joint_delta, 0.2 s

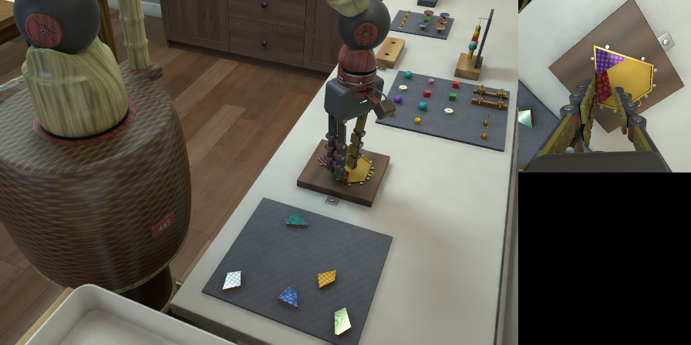R joints -34 13 35 103 1 29 -125, 436 272 54, 0 1 -100, 38 92 1, 27. Torso joints 246. Camera 742 -411 640, -46 61 -64, 80 60 0

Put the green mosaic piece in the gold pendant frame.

R525490495505500511500506
